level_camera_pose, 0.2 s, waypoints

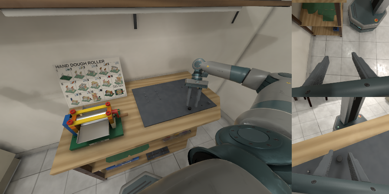R 309 494 435, -12 82 -57, -98 0 21, 44. L -805 359 -38, 34 92 18, 48 -1 -88, 70. Base. Head -28 44. Camera 551, 0 70 72, 100 0 0
R577623359488582443402500521044 L299590241534592518548499412070 B500500500 E500500

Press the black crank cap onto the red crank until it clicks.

R577631359488582443402500521044 L299590241534592518547500412070 B500501500 E501500
